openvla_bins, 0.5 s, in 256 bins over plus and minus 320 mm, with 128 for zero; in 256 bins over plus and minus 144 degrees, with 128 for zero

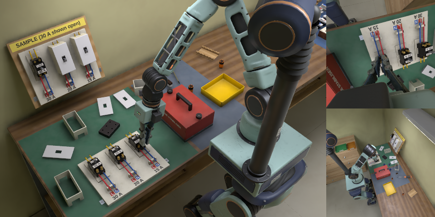R -71 120 1348, -16 77 62, -77 30 -57, 7. Base. Camera 1920, 1 -70 -71

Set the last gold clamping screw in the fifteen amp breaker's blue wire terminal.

128 129 129 128 128 128 0 128 128 128
